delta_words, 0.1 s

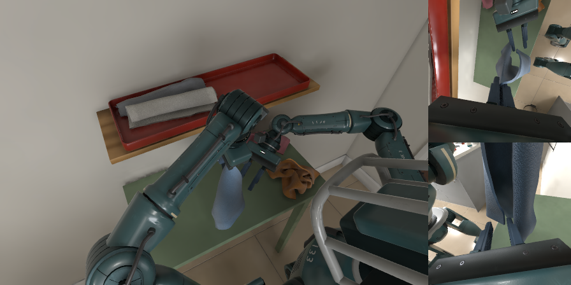R 88 653 415, -53 53 -67, -81 -8 58, 30. L 13 484 383, -13 95 27, 42 31 -85, 3. Base. Camera 836, -1 75 67, 100 1 0

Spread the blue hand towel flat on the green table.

R right 0 L right 0 tipaway 0 open 1 B500500500
